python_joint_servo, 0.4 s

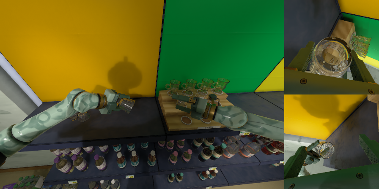R joints 49 79 -68 127 -53 0 7, 440 -199 188, 66 73 -17, 25 -43 -87, 101. L joints 54 43 -56 116 -136 59 81, 489 66 156, 50 -67 -54, 27 -48 84, 65. Torso joints 648. Base. Camera 99 -5 501, 80 -5 -60, -6 -100 0
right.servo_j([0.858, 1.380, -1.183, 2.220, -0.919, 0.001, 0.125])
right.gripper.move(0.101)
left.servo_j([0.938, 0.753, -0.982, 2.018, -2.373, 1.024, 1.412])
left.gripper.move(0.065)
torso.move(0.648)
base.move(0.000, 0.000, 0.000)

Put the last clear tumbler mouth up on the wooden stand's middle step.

right.servo_j([0.541, 1.168, -0.998, 2.321, -0.626, -0.322, -0.001])
left.servo_j([0.891, 0.662, -0.940, 2.084, -2.489, 1.059, 1.728])
left.gripper.move(0.055)
torso.move(0.646)
